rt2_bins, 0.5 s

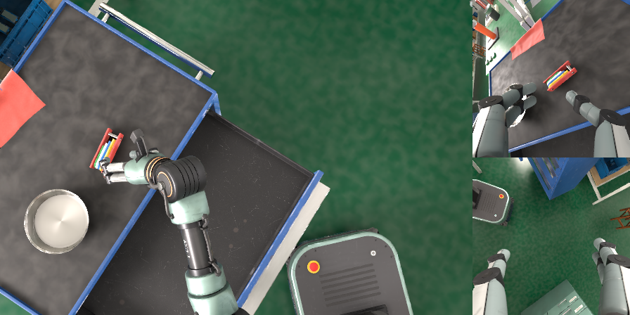R 653 -250 1162, 12 34 -93, 92 30 23, 126, tips 0 -75 146, 12 74 147, -12 74 147. L 572 575 1091, 36 58 -73, 27 -82 -51, 46, tips 0 32 144, 12 -31 146, -12 -31 146. Camera 402 355 2117, 12 -2 -99, -22 -98 -1

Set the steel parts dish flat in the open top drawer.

0 128 128 128 128 128 128 0 128 128 128 128 128 128 128 128 128 96 191 127 164 113 126 138 128 128 128 128 128 128 128 128 128
